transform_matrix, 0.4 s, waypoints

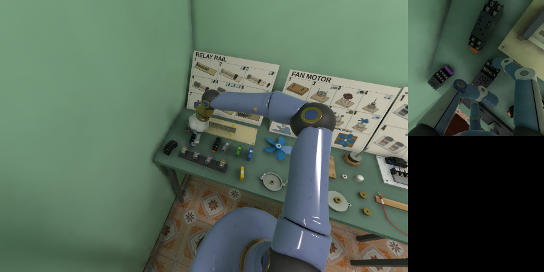R 461 404 38, -3 35 -94, 4 -94 -35, 63, tips 0 28 102, 41 19 148, -41 19 148. Base. Head 20 53. Camera 10 177 686, 57 21 -80, 35 -94 0
matrix: 0.999 0.038 -0.032 0.461 0.047 -0.936 0.348 0.404 -0.017 -0.349 -0.937 0.038; gripper: 0.063; thumb: 0.000 0.028 0.102; index: 0.041 0.019 0.148; middle: -0.041 0.019 0.148
base: 0.000 0.000 0.000
head: 0.352 0.921

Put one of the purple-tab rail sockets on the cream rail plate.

matrix: 0.998 0.047 -0.035 0.470 0.056 -0.936 0.348 0.387 -0.016 -0.350 -0.937 0.085; gripper: 0.048; thumb: 0.000 0.029 0.102; index: 0.024 0.016 0.145; middle: -0.025 0.016 0.146
